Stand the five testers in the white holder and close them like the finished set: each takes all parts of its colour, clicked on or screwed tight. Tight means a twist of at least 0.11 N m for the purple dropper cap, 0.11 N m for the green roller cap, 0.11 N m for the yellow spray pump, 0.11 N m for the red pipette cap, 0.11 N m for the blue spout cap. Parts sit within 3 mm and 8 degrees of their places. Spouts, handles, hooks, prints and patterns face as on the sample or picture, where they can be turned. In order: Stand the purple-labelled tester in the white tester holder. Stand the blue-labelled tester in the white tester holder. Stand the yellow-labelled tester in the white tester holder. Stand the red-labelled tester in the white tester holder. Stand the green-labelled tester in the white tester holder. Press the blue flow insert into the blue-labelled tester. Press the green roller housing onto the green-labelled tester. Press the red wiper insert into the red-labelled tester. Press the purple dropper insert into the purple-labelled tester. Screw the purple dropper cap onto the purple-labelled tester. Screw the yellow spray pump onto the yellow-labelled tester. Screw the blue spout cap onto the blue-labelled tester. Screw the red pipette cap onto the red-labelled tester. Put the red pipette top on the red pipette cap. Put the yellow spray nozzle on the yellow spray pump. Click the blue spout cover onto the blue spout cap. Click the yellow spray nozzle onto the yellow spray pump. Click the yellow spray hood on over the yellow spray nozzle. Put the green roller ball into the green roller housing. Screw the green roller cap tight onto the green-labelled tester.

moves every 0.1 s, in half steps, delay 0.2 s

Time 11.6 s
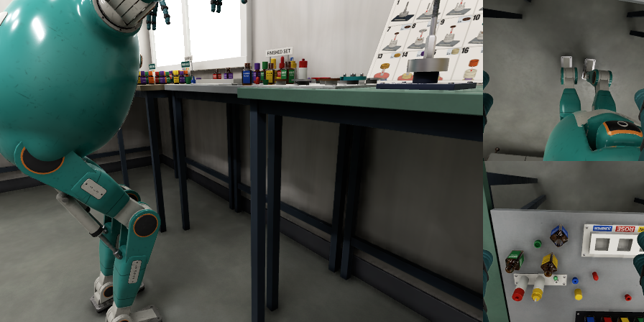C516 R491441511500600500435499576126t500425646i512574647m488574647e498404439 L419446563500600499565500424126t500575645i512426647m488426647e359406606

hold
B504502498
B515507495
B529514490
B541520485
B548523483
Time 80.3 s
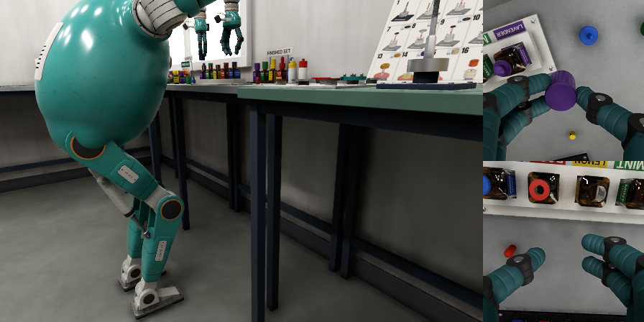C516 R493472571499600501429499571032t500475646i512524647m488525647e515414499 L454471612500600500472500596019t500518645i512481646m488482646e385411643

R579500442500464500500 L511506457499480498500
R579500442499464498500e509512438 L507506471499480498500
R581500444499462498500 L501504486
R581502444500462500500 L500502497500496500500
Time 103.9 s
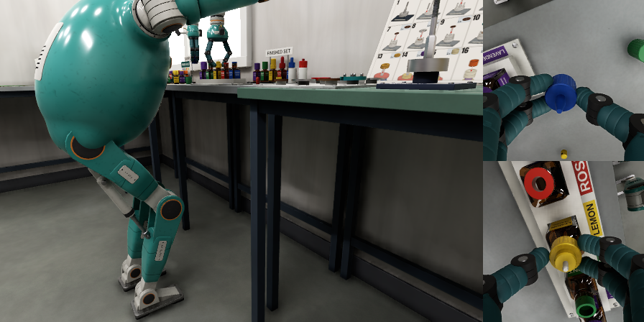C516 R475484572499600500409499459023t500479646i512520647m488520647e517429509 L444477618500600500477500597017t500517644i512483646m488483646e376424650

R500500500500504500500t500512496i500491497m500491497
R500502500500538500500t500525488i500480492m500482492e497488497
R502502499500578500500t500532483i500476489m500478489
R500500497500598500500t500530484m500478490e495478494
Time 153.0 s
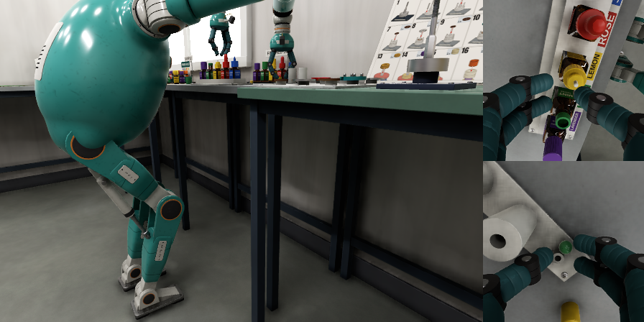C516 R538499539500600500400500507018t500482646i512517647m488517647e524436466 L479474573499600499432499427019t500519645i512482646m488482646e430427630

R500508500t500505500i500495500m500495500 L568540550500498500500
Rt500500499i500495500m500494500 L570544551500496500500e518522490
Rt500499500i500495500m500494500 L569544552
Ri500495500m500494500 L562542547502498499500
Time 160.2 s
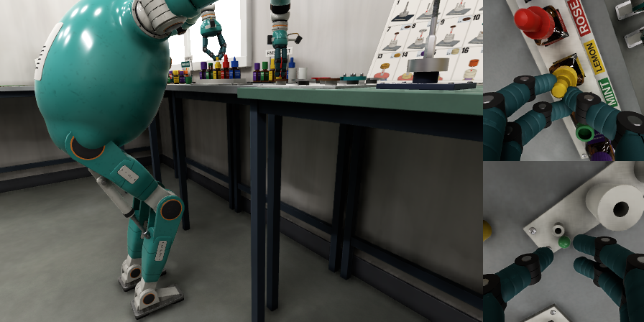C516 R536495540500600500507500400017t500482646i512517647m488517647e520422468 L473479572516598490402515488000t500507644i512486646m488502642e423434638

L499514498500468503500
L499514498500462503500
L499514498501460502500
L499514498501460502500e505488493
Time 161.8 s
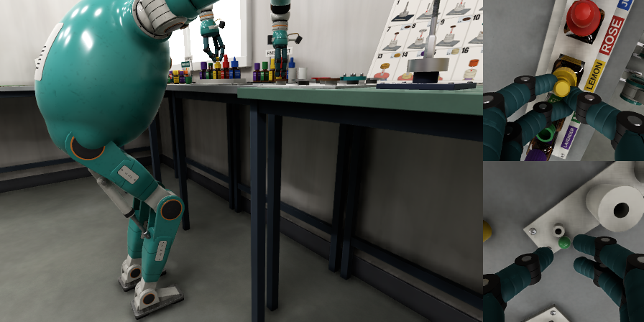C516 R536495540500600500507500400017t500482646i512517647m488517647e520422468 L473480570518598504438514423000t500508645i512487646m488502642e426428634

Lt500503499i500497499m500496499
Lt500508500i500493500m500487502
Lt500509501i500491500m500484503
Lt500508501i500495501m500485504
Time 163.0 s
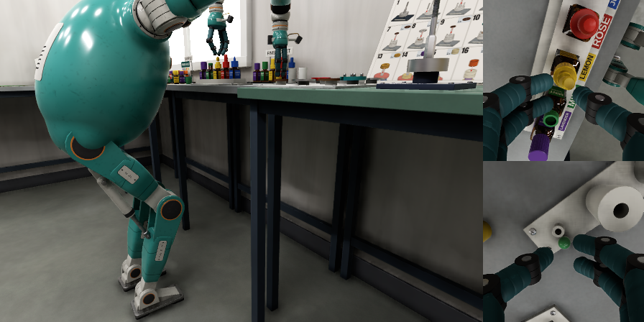C516 R536495540500600500507500400017t500482646i512517647m488517647e520422468 L476473571500600499437499422015t500516645i512483646m488484646e430427630

hold
L500498500501500502500t500507502i500495501m500494501
L500496500m500496501
L500494500500478500500
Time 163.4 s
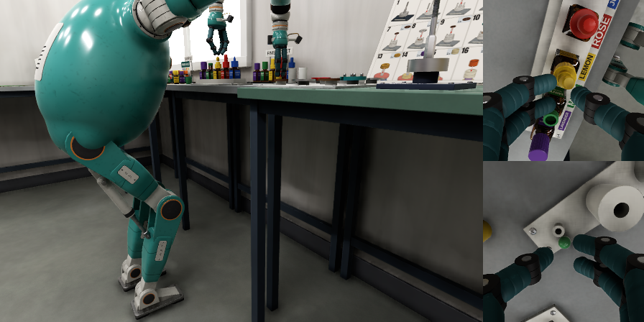C516 R536495540500600500507500400017t500482646i512517647m488517647e520422468 L475473571500600499437499422014t500516645i512485646m488485646e430427630

L500496500500438500500t500501500e492480499
L500500500500410500500
L500500500500400500500
L500500500500400500500e490478498
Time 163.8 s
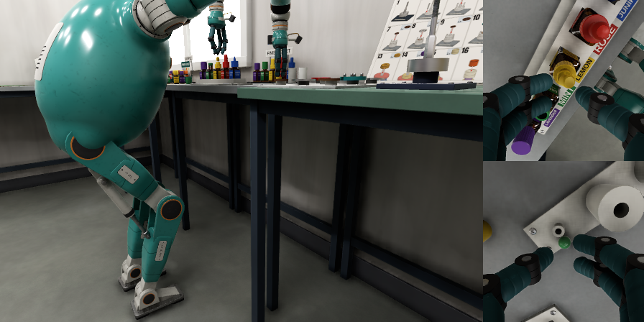C516 R536495540500600500507500400017t500482646i512517647m488517647e520422468 L475472571499600500463499407020t500520646i512482646m488482647e430425629

L500500500500400500500
L498500494507422499500
L492498484519462498500
L491498479527490498500
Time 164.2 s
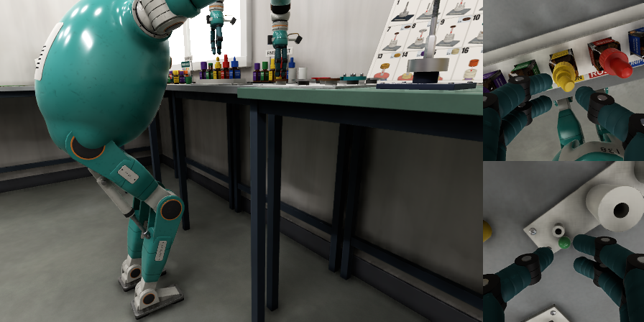C516 R536495540500600500507500400017t500482646i512517647m488517647e520422468 L475472571499600500536500407020t500520645i512482646m488482647e428420629

L496502483530500501500
L501506489530502501500e526474447
L501510492530500501500
L500510490530500501500
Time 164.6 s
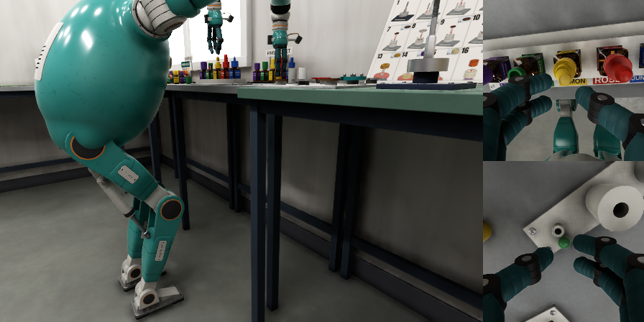C516 R536495540500600500507500400017t500482646i512517647m488517647e520422468 L474472567499598520544519412020t500520645i512482646m488482647e433414620

L500508490528502500500
L501508492528500500500
R500500500 L499510493530500501500e521486444
L501508494523500502500e512482451
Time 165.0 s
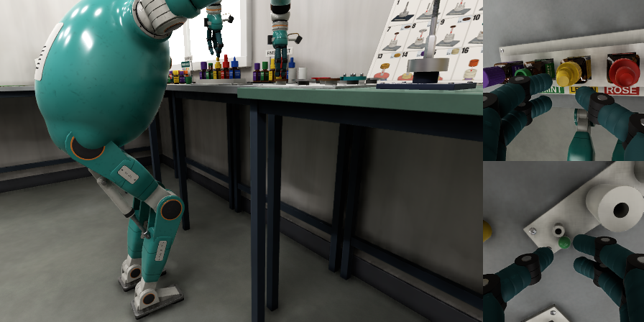C516 R536495540500600500507500400017t500482646i512517647m488517647e520422468 L474474566499591541543538418020t500520645i512482646m488482647e438410609

hold
hold
hold
hold
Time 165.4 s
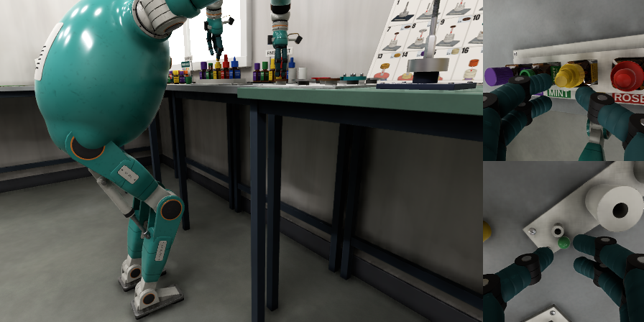C516 R536495540500600500507500400017t500482646i512517647m488517647e520422468 L474475566497585553543548424020t500520645i512482646m488482647e441408599

L498510504
L499518508
L500520510
L499516508t500496500i500504500m500504500
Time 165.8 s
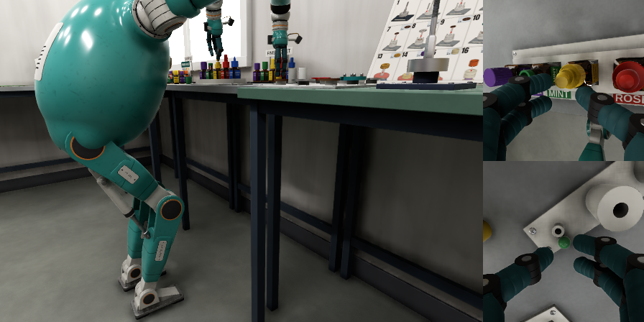C516 R536495540500600500507500400017t500482646i512517647m488517647e520422468 L474477566497585552543548424020t500520645i512482646m488482647e441408600

L499510506t500495500m500505500
L500504503t500495500i500505500m500505500
Lt500495500i500505500m500505500
Lt500495500i500499500m500505500
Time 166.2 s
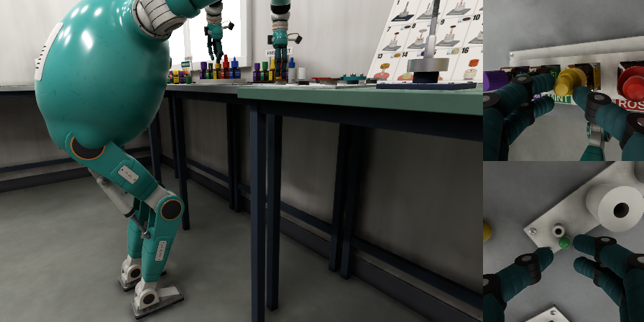C516 R536495540500600500507500400017t500482646i512517647m488517647e520422468 L474479568497585552543548424014t500516645i512485647m488485647e441410602

Lt500495500i500499500m500505500
Lt500499500m500505500
Lt500501500m500506500
Lt500496498i500504499m500503499
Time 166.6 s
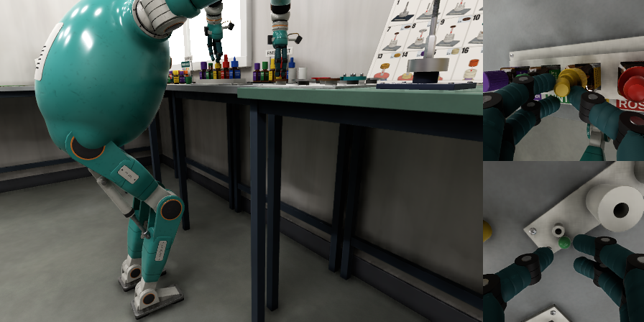C516 R536495540500600500507500400017t500482646i512517647m488517647e520422468 L474480568497585552543548424007t500511646i512484647m488490647e441410602

Lt500487495i500510497m500507496
Lt500481492i500514495m500510494
Lt500481491i500516494m500511494
L500502503492502499500t500483491i500519492m500510495
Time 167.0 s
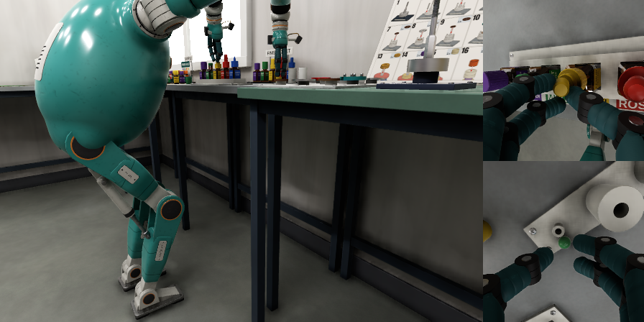C516 R536495540500600500507500400017t500482646i512517647m488517647e520422468 L474480568497585552543548424000t500508645i512485647m488496645e441410602

L501502504483502498500i500521490
L501502507477500498500t500482490i500523490m500511495
L499502506477500498500t500480488i500525488m500513493
L499502506477500498500t500478486i500527487m500514492
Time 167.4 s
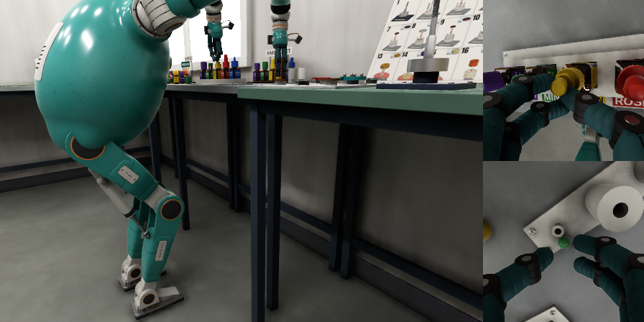C516 R536495540500600500507500400017t500482646i512517647m488517647e520422468 L474480568499589545543541420000t500506644i512485647m488500643e440410605

L499502506477500498500
L499502506477500498500t500478487
L501502504476500499500
L501500504476500499500
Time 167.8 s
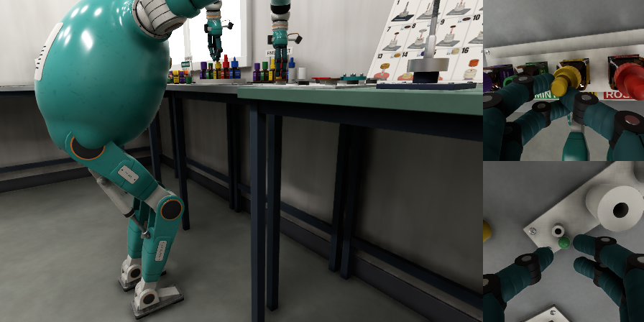C516 R536495540500600500507500400017t500482646i512517647m488517647e520422468 L474479569501596529544526414000t500505643i512485647m488501643e436412614

L499502506477500498500
L498502504486500499500
hold
hold
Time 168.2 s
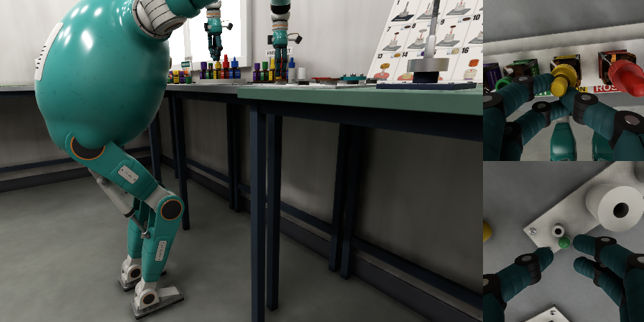C516 R536495540500600500507500400017t500482646i512517647m488517647e520422468 L474479569502599513544511411000t500505643i512485647m488501643e431416623

L500504497505500503500
L501504494509502505500
L499504496507516505500
L497506500503530503500t500479488i500528486
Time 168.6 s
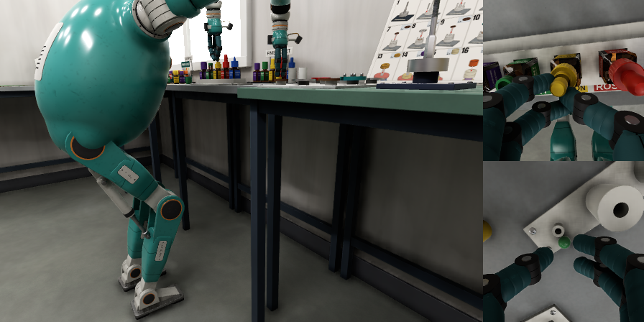C516 R536495540500600500507500400017t500482646i512517647m488517647e520422468 L474479569501599515543513411000t500505643i512485647m488501643e431416623

L497506503501536502500e497502505
L497506503500540500500
L497506503500540500500
L498506504500540500500
